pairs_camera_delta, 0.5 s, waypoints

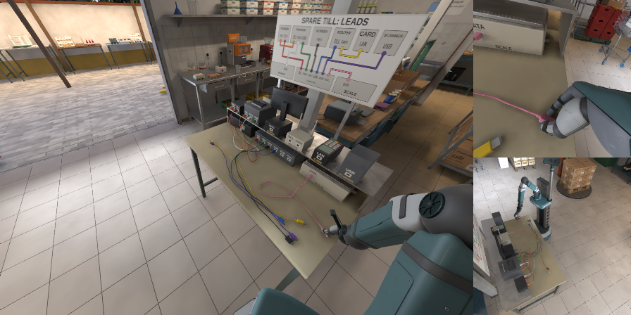R 419 343 735, -37 44 82, 92 7 38, 6, tips 15 31 125, 16 60 126, 6 44 74. Base. Head 32 42. Camera 766, 0 -74 -67

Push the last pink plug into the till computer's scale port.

position x=-3 y=+3 z=+1 rotation rx=+6.9 ry=+3.2 rz=-1.6 grip=-6 thumb thumb_x=+1 thumb_y=+7 thumb_z=-1 index index_x=+0 index_y=-4 index_z=-1 middle middle_x=+0 middle_y=+0 middle_z=-5 | base forward=+0 left=+0 turn_left=+0.0
